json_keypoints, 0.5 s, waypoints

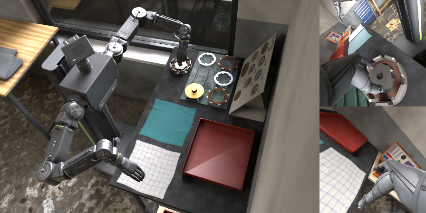R 460 -332 173, 0 0 -100, 100 0 0, 81, tips 13 -10 103, 18 89 104, 3 90 105, -11 90 102, -24 88 86. L 347 476 50, 0 3 -100, -11 99 3, 33, tips 12 -8 105, 12 -70 106, 5 -37 63, -8 -34 56, -18 -33 50. Base. Camera 949 -679 1422, -35 47 -81, 90 42 -14
{"right": {"points": [460.6, -331.7, 292.9, 410.0, -331.8, 173.0, 510.6, -331.7, 172.8], "thumb": [12.5, -10.4, 103.3], "index": [17.7, 89.0, 104.3], "middle": [3.3, 89.6, 105.3], "ring": [-10.5, 89.9, 102.2], "little": [-23.7, 87.8, 85.8]}, "left": {"points": [347.3, 472.2, 170.1, 344.0, 502.1, 50.9, 349.7, 449.3, 49.4], "thumb": [12.1, -7.7, 104.9], "index": [12.4, -70.4, 105.7], "middle": [5.0, -36.6, 62.6], "ring": [-8.4, -33.6, 55.6], "little": [-17.9, -33.0, 50.1]}, "base": [0.0, 0.0, 0.000]}

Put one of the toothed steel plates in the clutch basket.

{"right": {"points": [460.3, -332.6, 292.9, 409.8, -332.5, 173.0, 510.4, -332.4, 172.8]}, "left": {"points": [370.0, 487.2, 197.8, 356.2, 513.9, 78.6, 382.7, 467.7, 77.1], "thumb": [12.2, -7.8, 104.9], "index": [12.4, -70.6, 105.7], "middle": [5.0, -37.3, 62.6], "ring": [-8.6, -33.7, 55.8], "little": [-17.2, -33.3, 49.6]}, "base": [0.1, -0.2, -0.001]}
